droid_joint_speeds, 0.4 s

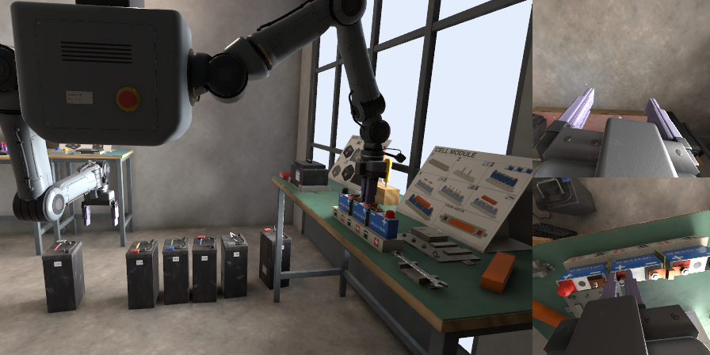R joints -6 130 -66 107 -14 24 2, 171 -679 936, 0 1 -100, 99 14 0, 16. L joints 4 1 0 97 5 -100 -5, 454 259 751, 0 0 -100, 0 -100 0, 94. Torso joints 419. Base. Camera -770 -295 1175, 98 -7 -19, -6 -100 3

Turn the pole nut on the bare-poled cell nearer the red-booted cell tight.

[0.02, 0.00, 0.00, 0.02, -0.03, -0.03, 0.08, 1.00, 0.00, 0.00, 0.00, 0.00, 0.00, 0.00, 0.00, 0.00, 0.000, 0.000, 0.000, 0.000]
